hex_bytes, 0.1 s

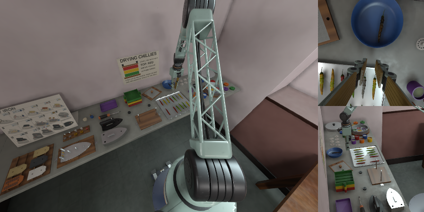R 174 768 955, -1 100 2, 90 0 44, 28. Base. Head -28 49. Camera 838, 0 75 66, 100 0 0

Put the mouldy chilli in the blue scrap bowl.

6E87D18168047FC7E5D7F800800800800800
